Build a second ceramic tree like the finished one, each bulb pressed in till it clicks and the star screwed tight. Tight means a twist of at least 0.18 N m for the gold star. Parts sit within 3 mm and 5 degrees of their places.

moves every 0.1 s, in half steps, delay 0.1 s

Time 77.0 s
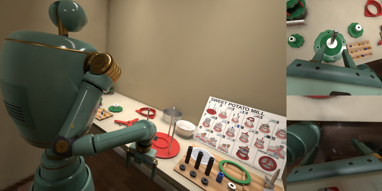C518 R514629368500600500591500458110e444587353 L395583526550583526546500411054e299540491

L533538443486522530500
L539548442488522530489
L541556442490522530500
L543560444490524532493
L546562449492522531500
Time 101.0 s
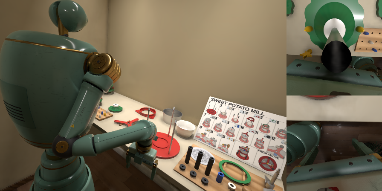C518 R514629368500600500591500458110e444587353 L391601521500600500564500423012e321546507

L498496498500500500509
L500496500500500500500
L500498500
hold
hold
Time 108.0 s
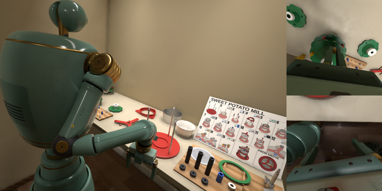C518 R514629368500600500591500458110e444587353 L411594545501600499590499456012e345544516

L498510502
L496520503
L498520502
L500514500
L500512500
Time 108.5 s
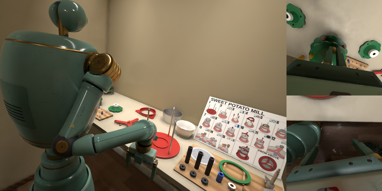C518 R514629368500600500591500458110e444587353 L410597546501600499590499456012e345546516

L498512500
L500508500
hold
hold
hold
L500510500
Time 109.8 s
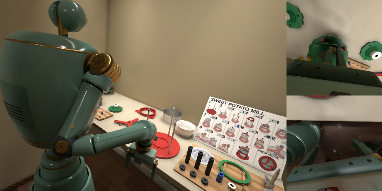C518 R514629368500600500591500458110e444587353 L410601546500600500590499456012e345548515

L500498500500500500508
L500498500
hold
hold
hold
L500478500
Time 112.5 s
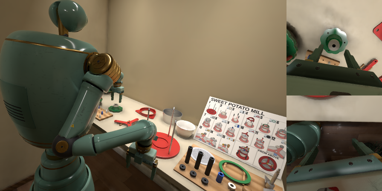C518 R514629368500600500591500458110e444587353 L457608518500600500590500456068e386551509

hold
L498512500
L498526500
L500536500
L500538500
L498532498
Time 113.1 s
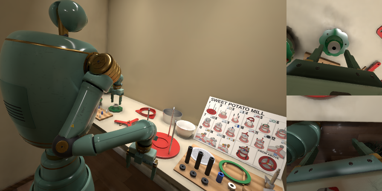C518 R514629368500600500591500458110e444587353 L457613518500600499590500456068e386553508

L500522498
L500512500
hold
hold
L500500498500500500460
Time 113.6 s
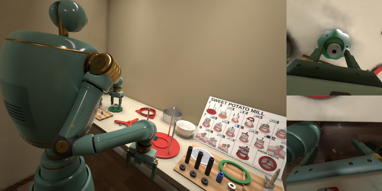C518 R514629368500600500591500458110e444587353 L457618518500600500590500456068e386556506

L500500498500500500460
L500498500500500500460
L500498500500500500490
L500498500500500500490
L500498500500500500490
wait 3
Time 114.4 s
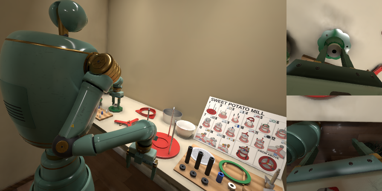C518 R514629368500600500591500458110e444587353 L457618518500600499590500456041e386556506

hold
L498478498
L496454501
L488426504
L479406507500498500500
L467398508
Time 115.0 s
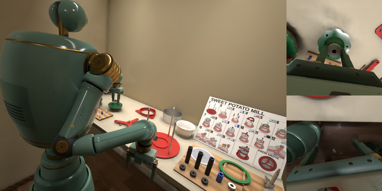C518 R514629368500600500591500458110e444587353 L455607519500600500590500456041e385552509

L457400510498498500500e460448532
L451404511498498500500
L445406511498496502500
L439408512
L435412513
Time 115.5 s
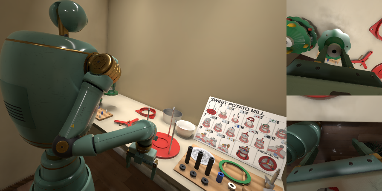C518 R514629368500600500591500458110e444587353 L443581521501600499591499458041e373537517

L429416514500498500500
L425420516500496502500e430448507
L420426519498496502500
L416434521
L411444526498496500500
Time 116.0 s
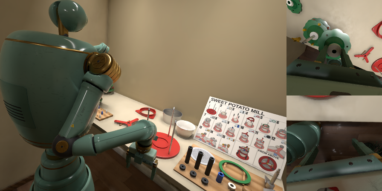C518 R514629368500600500591500458110e444587353 L424561525501600499592499460041e356523520

L407454529
L413472530500496502500e425490486
L425492528
L448510521
L471520512
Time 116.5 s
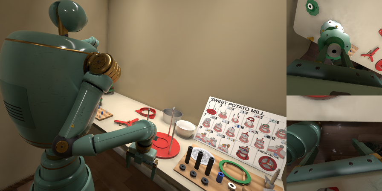C518 R514629368500600500591500458110e444587353 L403553532501600499593499462041e337517518

L488516504500498500500
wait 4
L500498500
hold
hold
L500510498
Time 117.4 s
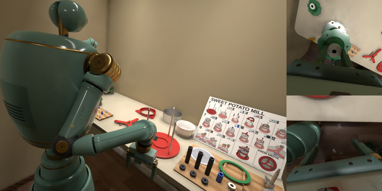C518 R514629368500600500591500458110e444587353 L401556533501600499593499463041e333520517

L500520498
L500524500
L498524500
L500522498
L500518498
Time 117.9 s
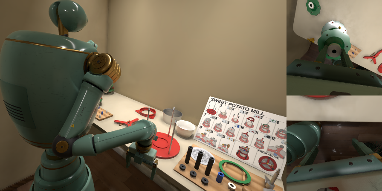C518 R514629368500600500591500458110e444587353 L401561533501600499593499463041e333523517

L500510500
hold
hold
hold
L500518500
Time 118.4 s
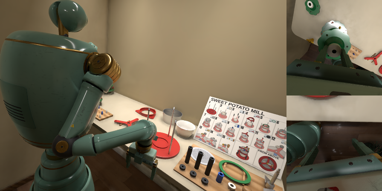C518 R514629368500600500591500458110e444587353 L401564533501600499593499463041e332524516

L500540500
L500562498e497546496
L500570498e499552494
L500566498
L500550500
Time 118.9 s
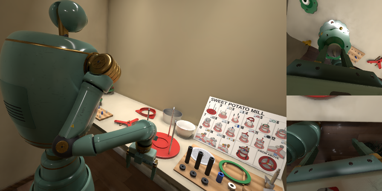C518 R514629368500600500591500458110e444587353 L401577533500600499593499463041e332533516

L500536498
L500524498500500500521
L500512500
L500504500
hold
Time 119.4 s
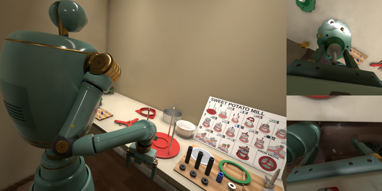C518 R514629368500600500591500458110e444587353 L401585533500600499593500463062e332538515

hold
hold
L500478500
L500458498
L501454492500502500500
L508466481500504500500
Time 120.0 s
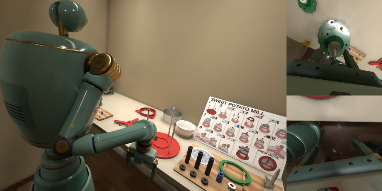C518 R514629368500600500591500458110e444587353 L401579533501600499593499463062e332536515

L518488457500506500500
L531514433500508500488
L542534422500508500500e533526506
L550548419500508500487e545536506
L554556420500510500500e555542505
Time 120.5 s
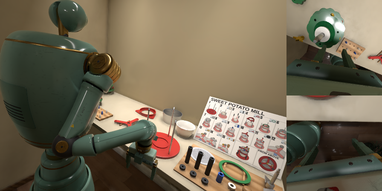C518 R514629368500600500591500458110e444587353 L408582518500600500591500457041e336535516

L558558424500512500490e561544502
L559560428498510500500e566548497
L561562429498510498494
L564564433500512498500
L562564437500512498500
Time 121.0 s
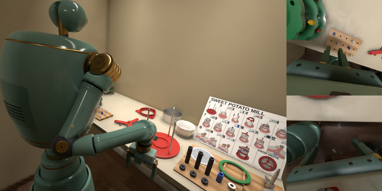C518 R514629368500600500591500458110e444587353 L424598499500600499586500449025e353547516

L559562440500510500500
L551556445500510500500e559552470
L541542458
L527528472502504498500
L512512486
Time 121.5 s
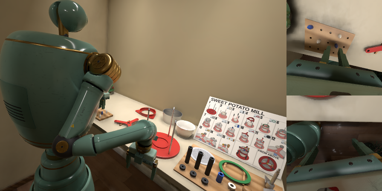C518 R514629368500600500591500458110e444587353 L437612485499600499582500442025e369559510

hold
L500500500
hold
hold
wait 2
L498522500
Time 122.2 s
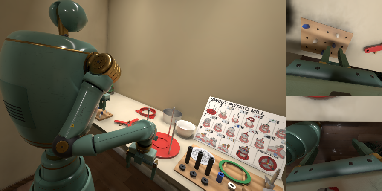C518 R514629368500600500591500458110e444587353 L438613484500600500581500442025e371561509

L498542500
L498542500
L500528500
L500514500
L500504500
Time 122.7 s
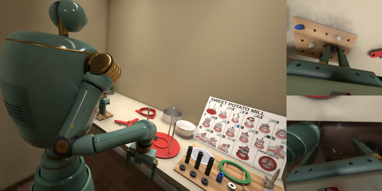C518 R514629368500600500591500458110e444587353 L438621484500600500581500442025e370566506

hold
L500500498500500500475
hold
hold
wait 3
L500480500
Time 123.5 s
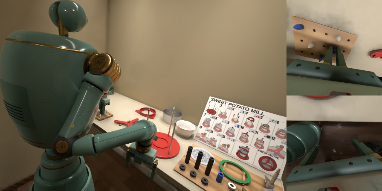C518 R514629368500600500591500458110e444587353 L438622484500600500581500442012e370566506

L496460503500496500500
L485444512498486500500
L469436524498476500500
L453432539500472500500e452452531
L442432548500472500500
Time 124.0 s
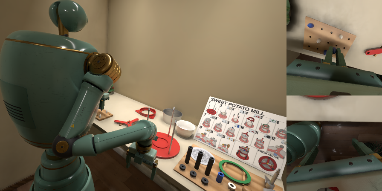C518 R514629368500600500591500458110e444587353 L435611487500600500586500449012e367558511

L434438553498474502500
L431442558498474502500
L429446558500474502500
L427448560500474502500e420456503
L427450560500474502500e421462496
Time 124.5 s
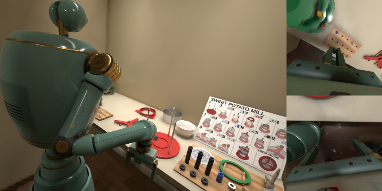C518 R514629368500600500591500458110e444587353 L418595500501600500596499471012e348545517

L428454564500474500500
L430456566500476500500
L431460570498474502500
L433464575498472502500
L442470578500470502500
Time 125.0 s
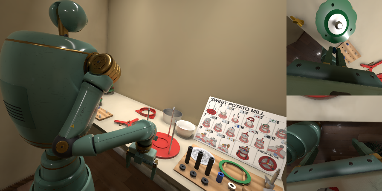C518 R514629368500600500591500458110e444587353 L400583517501600499600499494012e328535514

L458482576500470500500
L478494574502470500500
L505508568502474500500
L526518559502478502500
L530520544500486502500
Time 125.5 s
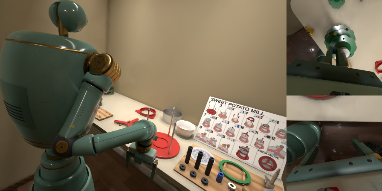C518 R514629368500600500591500458110e444587353 L391579537501600499598499521012e324531513

L526514529502492500500
L514506514
hold
hold
hold
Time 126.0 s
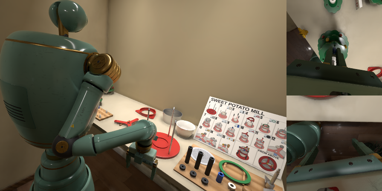C518 R514629368500600500591500458110e444587353 L396582544501600500596500528012e331533515

hold
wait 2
L502510500e504514499
L504520499
L502520500
L502512500
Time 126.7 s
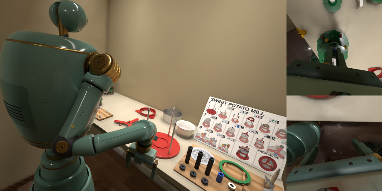C518 R514629368500600500591500458110e444587353 L397585544500600500596500528013e331535515

L500510498
L500510498
L500508498
hold
hold
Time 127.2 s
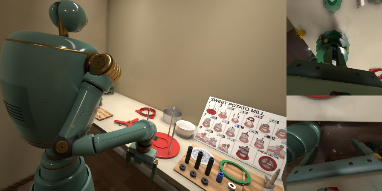C518 R514629368500600500591500458110e444587353 L397587544501600500596500528013e331537515

hold
L500510500
L500520500
L500518500
hold
hold
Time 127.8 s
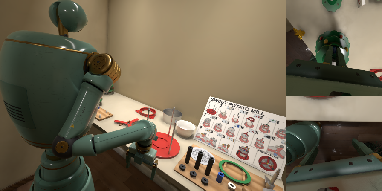C518 R514629368500600500591500458110e444587353 L397589544501600500596499528013e331538515

L500502500
L500498500498498500514
L500498500500498500508
L500498498500500500500
hold
hold
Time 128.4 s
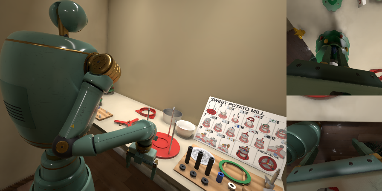C518 R514629368500600500591500458110e444587353 L397589544500600499596500528021e331538515

hold
L500478500
L498458500
L494444497500502500500
L487444490500504500500
L476458473500510500500
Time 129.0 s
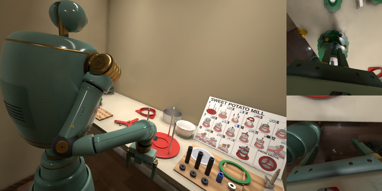C518 R514629368500600500591500458110e444587353 L396582544501600499596500528021e331533515

L468482456500516500500
L469510436500522500500
L479532418500530500503
L496546410498534500500
L510552410498534502500
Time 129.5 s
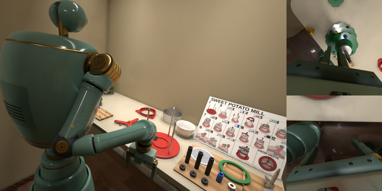C518 R514629368500600500591500458110e444587353 L390580530501600500599499511024e321532511

L525556412498536500500e514542498
L535556415500536500500
L543554418500536500500
L552552422500536500500
L559550428498536500500
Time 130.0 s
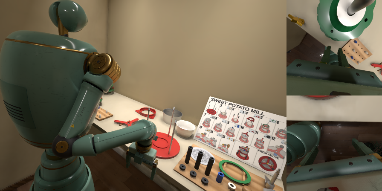C518 R514629368500600500591500458110e444587353 L396594508500600500598500479024e325542511

L563550431498534500500
L568548434500534498500e581556501
L570544438500534498500e584556493
L570538446500532498500
L564534453500528498500
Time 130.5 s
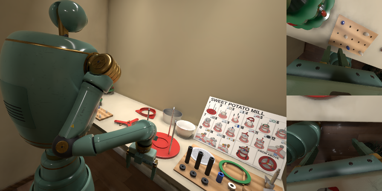C518 R514629368500600500591500458110e444587353 L413607490499600499586500449024e346555512

L550526465500522500500
L533516475500514500500
L517506488
L505502495500502498500
hold
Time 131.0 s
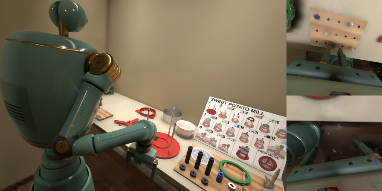C518 R514629368500600500591500458110e444587353 L425613482499600499576500435024e359561510

hold
hold
L498498500
hold
hold
hold
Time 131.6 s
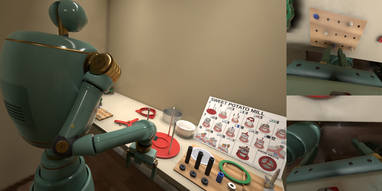C518 R514629368500600500591500458110e444587353 L425613482500600499576500435024e359561510

L500522500
L500542500
L498542500
L498528500e494524485
L500514500
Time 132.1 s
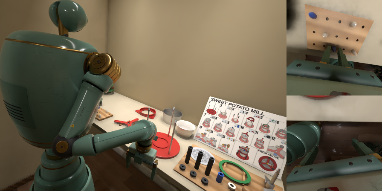C518 R514629368500600500591500458110e444587353 L425620482500600499576500435024e358565508

hold
hold
L500500500500500500476
hold
hold
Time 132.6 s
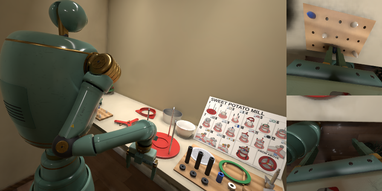C518 R514629368500600500591500458110e444587353 L425622482500600499576500435012e357567506

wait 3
L500478500500502500500
L498454502500506500500
L498436516500516500500
L497430535500528500500
L495430553500534502500
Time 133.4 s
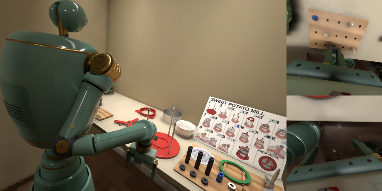C518 R514629368500600500591500458110e444587353 L425613483500600499572499431012e358562510

L491432568500536502500e481456521
L490436578500538500500
L485442585500538500500
L481446587502536500500
L479450587502536500500
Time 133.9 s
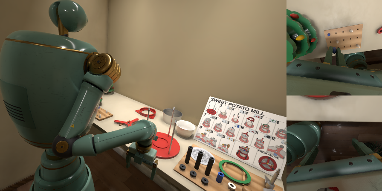C518 R514629368500600500591500458110e444587353 L422596501500600499545499411012e353550515

L477458586502538502500
L473464582500536502500e480488501
L472470574500534500500
L473476566502530500500
L477482552502524500500
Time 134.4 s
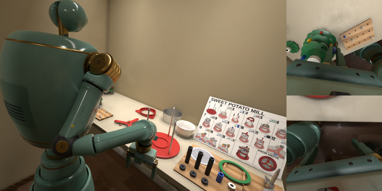C518 R514629368500600500591500458110e444587353 L416585523500600499514498401012e346545516

L482488535502514500500
L492494517500508500500
hold
L500498500
hold
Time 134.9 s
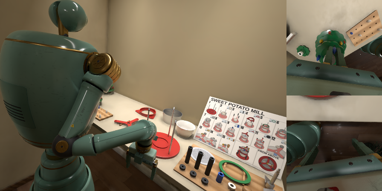C518 R514629368500600500591500458110e444587353 L412582531501600499501499400012e344544516

hold
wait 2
L500510498
L499520496
L499522496
L500514498
